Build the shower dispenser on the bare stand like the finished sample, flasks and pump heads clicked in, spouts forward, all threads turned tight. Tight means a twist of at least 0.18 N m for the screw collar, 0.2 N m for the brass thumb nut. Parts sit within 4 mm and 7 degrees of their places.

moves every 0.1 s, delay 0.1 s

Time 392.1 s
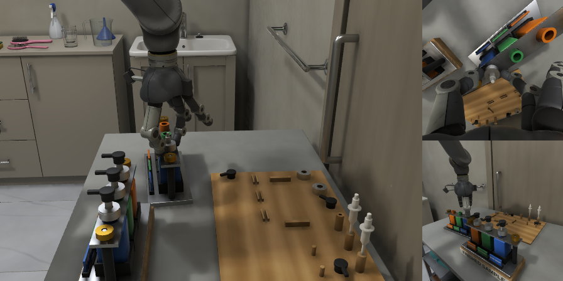C525 R477600465502600503556497583032t500471676i530622660m500526678r470620661e409461443

Rt500506498i500501499m500492497r500504496
Rt500517494i500497502m500476490r500501499
R500500500500508500500t500527490i500494505m500463482r500497502
R500499500500522499500t500530488i500491507m500460480r500494504
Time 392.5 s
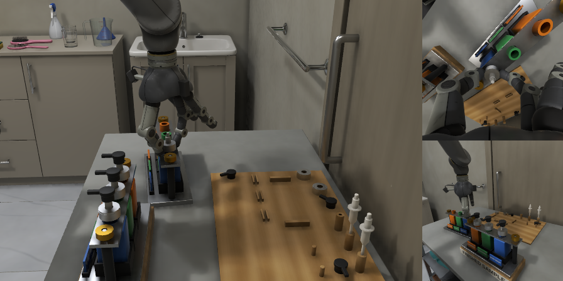C525 R477600465502600503563497578029t500471676i530622659m500523678r470619662e408461443

R500499500500523499500i500493505m500460480r500494505
R499499501500512500500i500495504r500497502
Ri500498501r500499501
Rr500498501
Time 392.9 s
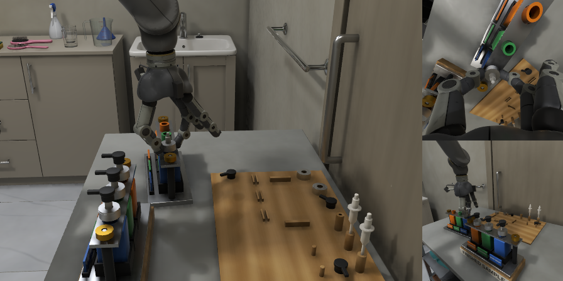C525 R477600465503600502581497559026t500474676i530608670m500523677r470610669e407461446

Rr500496502
R500499500500505500500i500496502r500497502
R500499500500512500500i500494503r500495503e497501508
R500499500500513500500i500494504r500495503
